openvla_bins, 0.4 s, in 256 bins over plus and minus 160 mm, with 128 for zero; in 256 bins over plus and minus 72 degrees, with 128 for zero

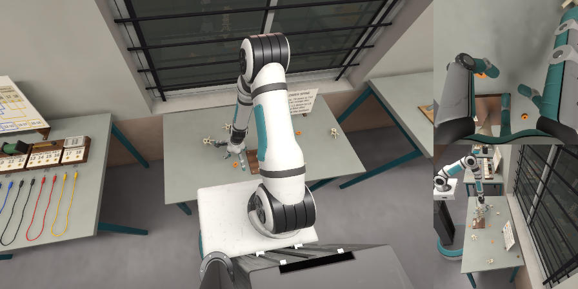R 95 44 1035, -1 43 90, 72 -62 31, 46, tips 0 -31 132, 111 -36 131, 18 25 133, -19 25 132, -113 -37 129. Base. Camera 981, 0 -48 -88

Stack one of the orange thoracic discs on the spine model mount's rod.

135 151 115 125 123 116 75 128 128 128 128 128 128 128 128 128 128 128 128 128 128 128 128 128 128
